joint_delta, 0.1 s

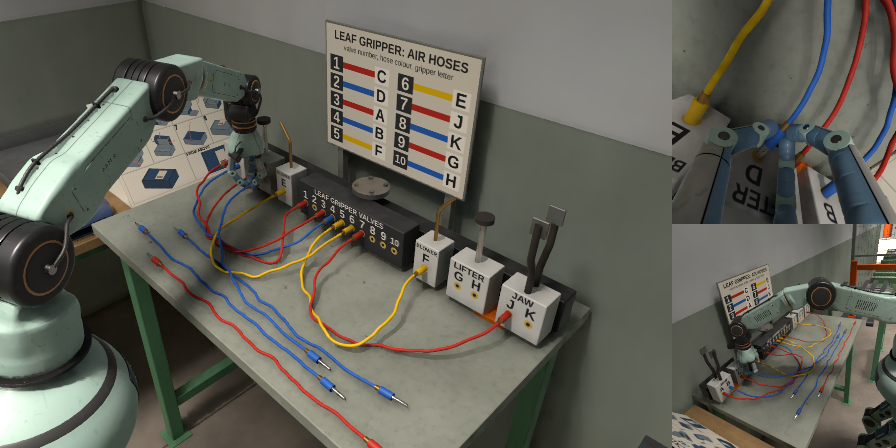R joints -26 58 51 -3 67 -71, 592 294 57, -2 -1 -100, -14 99 0, 7, tips 0 -16 146, 7 6 144, -5 7 143. Torso joints 290. Base. Camera -135 -771 752, 59 60 -54, 71 -70 0

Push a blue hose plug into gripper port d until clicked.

R497475551482438513493t500514493i488491491m509491493 B500500500
